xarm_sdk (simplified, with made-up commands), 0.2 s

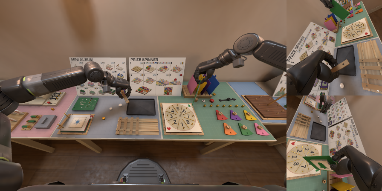R 498 -320 256, -4 -11 -99, 51 85 -12, 0, tips 15 41 124, 24 53 125, 6 53 125, -10 43 56, -22 41 51. L 465 111 173, -1 0 -100, -49 87 1, 15, tips 15 -30 125, 24 -59 126, 6 -60 125, -10 -42 60, -22 -40 55. Base. Head 0 47. Camera 84 -1 605, 66 0 -75, 0 -100 0
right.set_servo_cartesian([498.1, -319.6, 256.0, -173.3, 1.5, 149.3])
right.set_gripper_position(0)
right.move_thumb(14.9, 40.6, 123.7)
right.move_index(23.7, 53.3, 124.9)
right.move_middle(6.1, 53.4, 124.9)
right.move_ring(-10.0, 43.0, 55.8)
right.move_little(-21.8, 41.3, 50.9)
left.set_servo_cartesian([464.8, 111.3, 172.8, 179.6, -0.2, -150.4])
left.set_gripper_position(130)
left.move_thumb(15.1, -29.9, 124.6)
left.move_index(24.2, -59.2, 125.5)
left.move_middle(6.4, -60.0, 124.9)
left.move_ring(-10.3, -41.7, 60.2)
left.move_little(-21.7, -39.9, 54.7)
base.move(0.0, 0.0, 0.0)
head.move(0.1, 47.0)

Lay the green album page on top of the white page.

right.set_servo_cartesian([491.1, -300.4, 248.3, -164.6, -9.5, 133.7])
right.move_thumb(16.9, 54.4, 118.7)
right.move_index(22.2, 46.7, 122.2)
right.move_middle(5.8, 46.6, 121.1)
right.move_ring(-10.1, 43.2, 55.6)
right.move_little(-21.1, 40.5, 51.6)
left.set_servo_cartesian([464.5, 111.2, 172.9, 179.6, -0.1, -150.4])
left.set_gripper_position(5)
left.move_thumb(15.1, -32.9, 123.6)
left.move_index(23.2, -57.2, 125.5)
left.move_middle(6.4, -59.0, 124.9)
left.move_ring(-10.3, -40.7, 61.2)
left.move_little(-20.7, -39.9, 55.6)
base.move(0.0, 0.1, 0.0)
